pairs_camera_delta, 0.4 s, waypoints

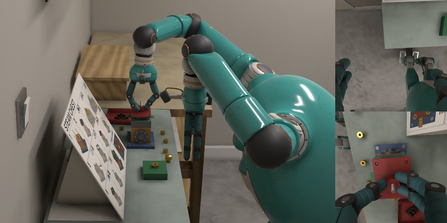R -84 -18 1853, -5 93 37, -100 -3 -7, 12, tips 0 -14 144, 12 14 146, -12 16 146. L 60 74 1385, -4 93 37, 4 -37 93, 126, tips 0 75 145, 12 -74 147, -12 -74 147. Camera 792, 4 -93 -36

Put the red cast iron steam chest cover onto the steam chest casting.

R: position x=+0 y=+5 z=+2 rotation rx=+0.0 ry=-0.5 rz=-0.2 grip=-12 thumb thumb_x=+0 thumb_y=+14 thumb_z=-6 index index_x=+0 index_y=-11 index_z=-4 middle middle_x=+0 middle_y=-10 middle_z=-3 | L: position x=+0 y=+0 z=+0
